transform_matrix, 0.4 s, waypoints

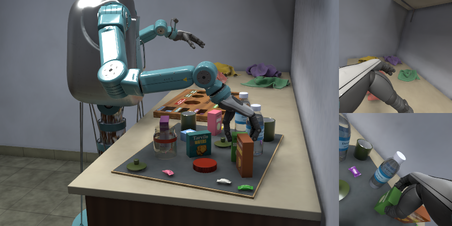R 459 -579 84, 0 0 -100, 99 -15 0, 43, tips 15 17 124, 24 75 126, 6 76 125. L 429 430 247, 71 -41 -58, -50 -86 0, 96, tips 15 12 123, 21 -106 124, 4 -106 125. Base. Camera 231 -1663 484, 2 96 -28, 100 -2 -2
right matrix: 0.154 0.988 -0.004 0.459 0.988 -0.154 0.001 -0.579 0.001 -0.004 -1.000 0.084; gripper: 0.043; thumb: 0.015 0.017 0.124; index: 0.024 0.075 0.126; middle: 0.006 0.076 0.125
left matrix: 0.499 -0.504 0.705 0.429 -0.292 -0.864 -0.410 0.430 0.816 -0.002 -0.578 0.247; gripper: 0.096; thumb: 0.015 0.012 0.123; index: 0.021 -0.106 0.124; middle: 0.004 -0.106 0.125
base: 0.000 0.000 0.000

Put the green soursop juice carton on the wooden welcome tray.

right matrix: 0.154 0.988 -0.004 0.459 0.988 -0.154 0.001 -0.580 0.000 -0.004 -1.000 0.109; gripper: 0.029; thumb: 0.016 0.027 0.122; index: 0.023 0.070 0.125; middle: 0.006 0.070 0.124
left matrix: 0.499 -0.504 0.706 0.429 -0.292 -0.864 -0.410 0.430 0.816 -0.002 -0.578 0.247
